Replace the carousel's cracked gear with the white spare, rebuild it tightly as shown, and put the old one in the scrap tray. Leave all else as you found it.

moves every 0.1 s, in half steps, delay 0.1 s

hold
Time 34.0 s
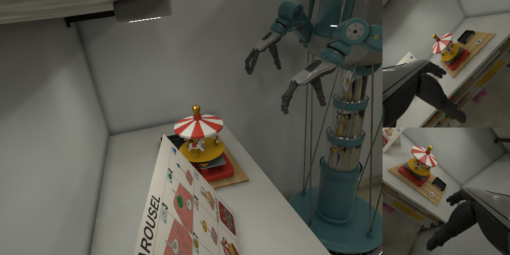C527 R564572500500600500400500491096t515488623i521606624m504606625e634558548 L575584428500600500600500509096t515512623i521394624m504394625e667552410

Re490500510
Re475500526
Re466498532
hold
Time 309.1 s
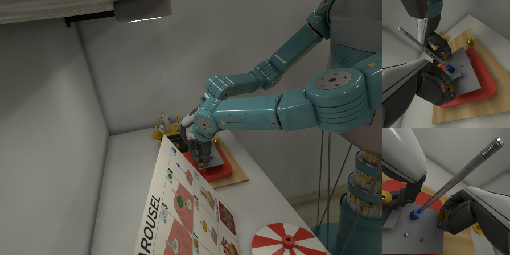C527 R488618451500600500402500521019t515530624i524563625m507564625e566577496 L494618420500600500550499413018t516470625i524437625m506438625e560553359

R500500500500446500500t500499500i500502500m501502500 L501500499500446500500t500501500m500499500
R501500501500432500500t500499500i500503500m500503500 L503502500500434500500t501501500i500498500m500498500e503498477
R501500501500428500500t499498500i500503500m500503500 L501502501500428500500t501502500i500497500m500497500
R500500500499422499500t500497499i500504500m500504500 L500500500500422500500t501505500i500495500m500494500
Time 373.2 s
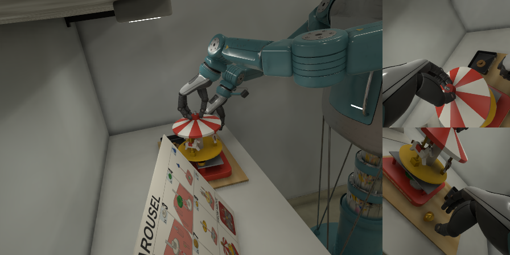C527 R508619475500600500404500472038t515520624i524573626m506573625e584575533 L493585437500600500599500486017t515470624i524438625m507438625e556535371

hold
R500502497
R503512489
R507524479
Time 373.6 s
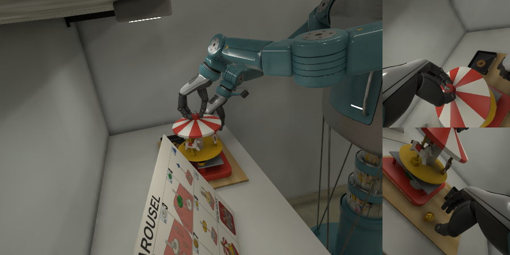C527 R508619475499600500404500472038t515520624i524573626m506573625e584575533 L493585437500600500599500486017t515470624i524438625m507438625e556535371

R507534479
R505538483
R503534491
R501526499
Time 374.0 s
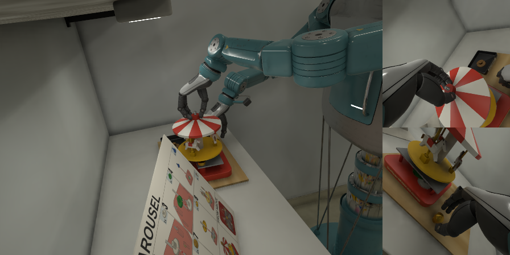C527 R509625471500600500404500472038t515520624i524573626m506573625e585578530 L493585437500600500599500486017t515470624i524438625m507438625e556535371

R500516500
R501506499
Lt503486496
hold
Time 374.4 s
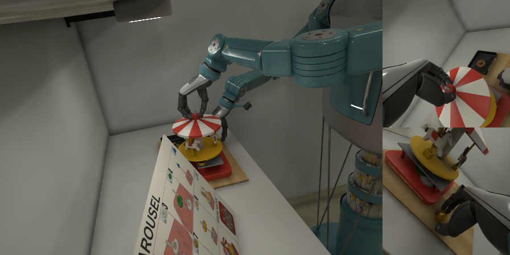C527 R509629471500600500404500472038t515520624i524573626m506573625e586579529 L493585437500600500599500486017t515470624i524438625m507438625e556535371

Rt500503500i500496500m500497500 Lt502489497i499506498m500505498
Rt500509500i500490500m500491500 Lt500496499i500502499m500502499
Rt500512500i500487500m500488500 Lt499500500i500499500m500499500
Rt500511500i500488499m500488500 Lt499501500i500499500m500498500
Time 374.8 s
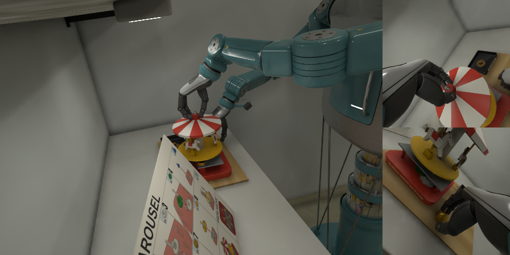C527 R509629471500600500404500472027t515525624i524567626m506568626e586579529 L493585437500600500599500486019t516471624i524437625m507437625e556535371

Ri500498499m500494500 Lt499502500i500498500m500498500
Rt501503499i499497499m500499499 Lt499502500i500498500m500497500
Rt501508497i499495498m500498497 Lt500506500i500494500m500493500
Rt501510496i499493498m500496497 Lt500511500i500489500m500488500
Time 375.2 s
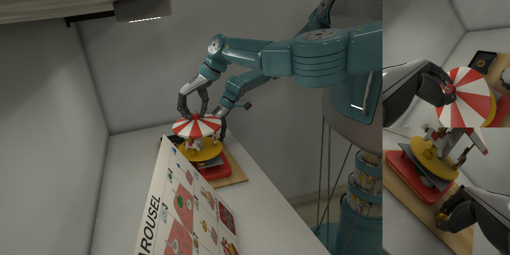C527 R509629471500600500404500472020t515528625i524563626m507563626e586579529 L493585437500600500599500486024t515473624i524434625m507434625e556535371

Rt501508497i499494498m500497498 Lt500515500i500485500m500484500
Rt501508498 Lt500518500i499482500m500483500
Lt500519500i499482500m500483500
Rt501509498i499495499 Lt500519500i499484500m500482500
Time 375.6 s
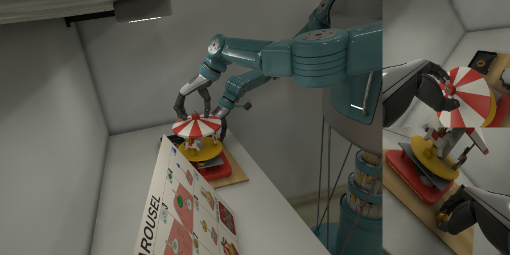C527 R509629471500600500404500472020t515528624i524562625m507563625e586579529 L493585437500600500599500486054t515488624i524419625m507418625e556535371

Lt500518499i500486501m500482500
Lt500512499i500490500m500486500
Rm499496499 Lt500506499i500493500
Rt502510498i499494498 Li500495499
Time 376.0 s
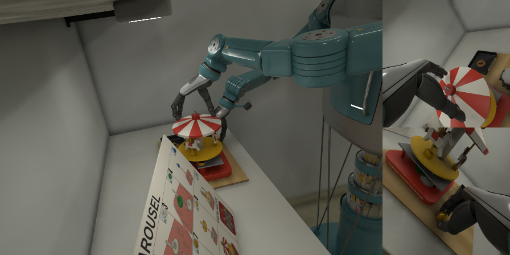C527 R509629471500600500404500472020t515528624i524562626m507563625e586579529 L493585437500600500599500486096t515511623i524398625m507395626e556535371

Lt500501500
hold
L501498499
Rt501511497 L499486493
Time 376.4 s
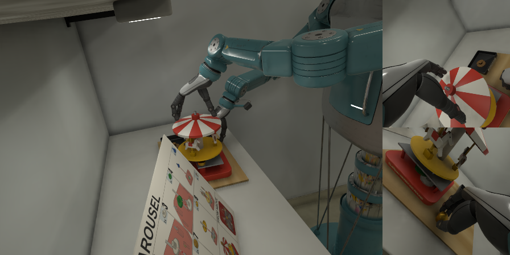C527 R509629471500600500404500472019t515528624i524562626m506563625e586579529 L493585437500600500599500486096t515512623i524394624m507394626e556535371

R500498500 L498470484
R500484500i499493498e492488506 L505458477
R500466500500498500500 L519456474500498500500
R500448500500488500500m500496498 L553470477500494503500
